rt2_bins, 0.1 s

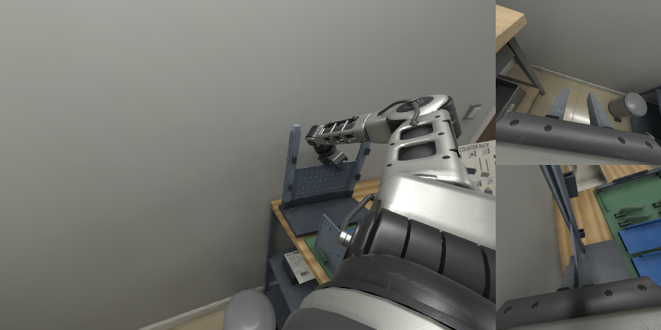R 218 -772 190, -39 -59 -71, -83 55 0, 4. L 392 393 124, 67 -32 -67, -43 -90 0, 35. Base. Head -48 28. Camera 101 -68 520, 59 -66 -47, -74 -67 0

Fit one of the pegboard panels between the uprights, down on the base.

0 128 128 127 127 129 128 186 128 128 128 128 128 128 175 128 128 128 128 128
